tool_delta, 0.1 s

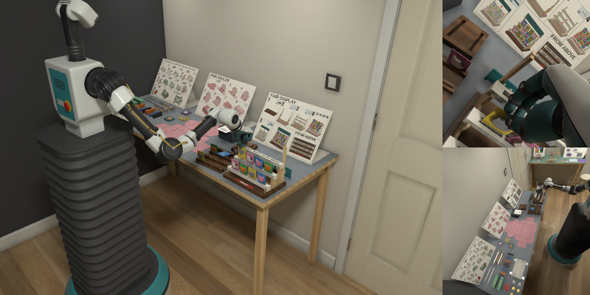R 98 832 1592, 5 100 4, 65 -6 76, 0, tips 15 41 124, 24 54 125, 6 52 125, -10 43 56, -22 42 51. Base. Camera 1798, 0 47 88, 100 0 0

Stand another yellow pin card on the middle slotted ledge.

R500501501500498502501t500509497i499496499m500495498r500500500l500500501 B500500500
